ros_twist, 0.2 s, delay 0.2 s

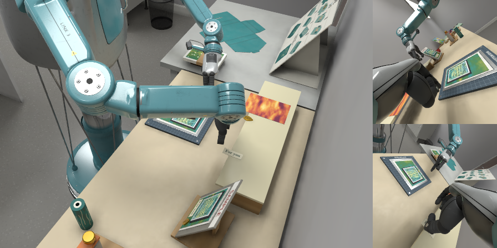R 503 -334 123, 5 -9 -100, 12 99 -8, 17, tips 17 24 106, 17 69 107, 6 44 74. L 451 -101 64, 3 -40 -92, -6 91 -40, 0, tips 21 -44 80, 18 -47 124, 6 -43 74. Base. Camera 441 -908 764, -5 68 -73, 99 10 3

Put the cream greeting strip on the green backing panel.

right_twist: {linear: {x: 0.060, y: -0.044, z: -0.022}, angular: {x: 0.14, y: 0.06, z: -0.34}}
right_gripper: {position: 0.017}
right_thumb: {thumb_x: 0.000, thumb_y: 0.000, thumb_z: 0.000}
right_index: {index_x: 0.000, index_y: 0.000, index_z: 0.000}
right_middle: {middle_x: 0.000, middle_y: 0.000, middle_z: 0.000}
left_twist: {linear: {x: 0.000, y: 0.000, z: 0.000}, angular: {x: 0.00, y: 0.00, z: 0.00}}
left_gripper: {position: 0.000}
left_thumb: {thumb_x: 0.000, thumb_y: 0.000, thumb_z: 0.000}
left_index: {index_x: 0.000, index_y: 0.000, index_z: 0.000}
left_middle: {middle_x: 0.000, middle_y: 0.000, middle_z: 0.000}
cmd_vel: {linear: {x: 0.000, y: 0.000}, angular: {z: 0.00}}
